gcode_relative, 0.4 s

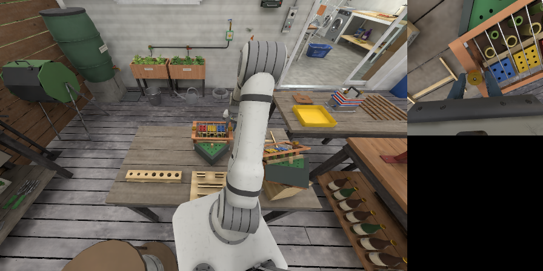R 521 -215 154, 1 -1 -100, 68 73 0, 38. Base. Head -17 50. Camera -3 127 789, 62 -19 -76, -29 -96 0

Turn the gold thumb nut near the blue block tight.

G91 G1 X-0.3 Y-0.4 Z0.0 A0.7 B-0.3 C-44.7 S25.6
